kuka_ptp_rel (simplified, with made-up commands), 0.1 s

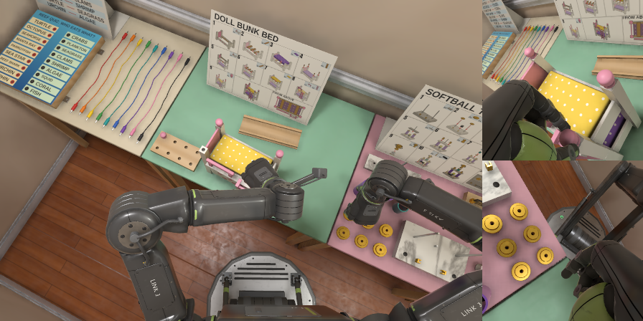R joints 133 51 -121 116 -55 90 56, 370 -241 953, 42 0 -91, -91 1 -42, 40, tips 15 9 124, 15 85 126, 6 44 74, -10 40 66, -21 39 60. L joints 133 14 -108 109 -84 89 -60, 422 30 1003, -1 -4 -100, -86 -52 3, 7, tips 16 -31 124, 16 -60 126, 7 -45 63, -10 -43 56, -22 -42 51. Torso joints 305. Base. Camera 209 85 1829, 31 1 -95, 1 -100 -1

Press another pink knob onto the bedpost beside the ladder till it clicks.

R: PTP_REL {A1 -0.04, A2 -0.02, A3 -0.01, A4 -0.07, A5 -0.01, A6 0.00, A7 -0.06}
R: GRIP(39.9)
L: PTP_REL {A1 -0.05, A2 -0.02, A3 -0.05, A4 -0.03, A5 -0.04, A6 -0.04, A7 -0.01}
L: GRIP(0.0)
